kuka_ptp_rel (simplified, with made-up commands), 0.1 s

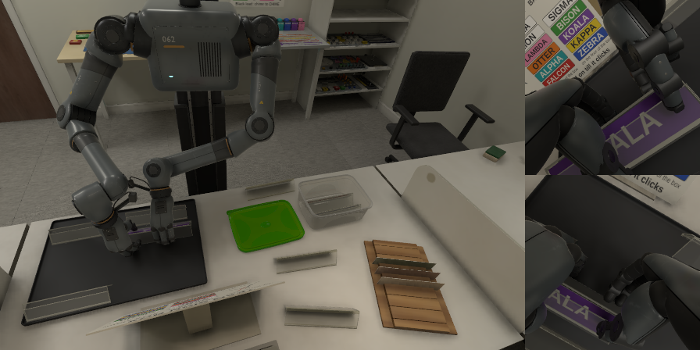R joints 12 38 -30 97 46 -83 32, 457 -225 40, -59 14 -79, 81 8 -59, 28, tips 16 23 123, 25 64 124, 6 70 124, -13 41 61. L joints 42 5 -90 76 2 -78 104, 454 -143 24, 4 1 -100, -100 -7 -4, 60, tips 17 15 121, 25 -61 125, 6 -62 125, -14 -62 121. Torso joints 729. Base. Camera 1032 29 814, -71 18 -68, 18 98 7

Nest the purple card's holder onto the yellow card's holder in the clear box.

R: GRIP(12.9)
L: GRIP(46.9)
L: SET_index({index_x 0.0, index_y 1.3, index_z -1.0})
L: SET_middle({middle_x 0.0, middle_y 1.3, middle_z -1.5})
L: SET_ring({ring_x 0.0, ring_y 1.3, ring_z -1.0})
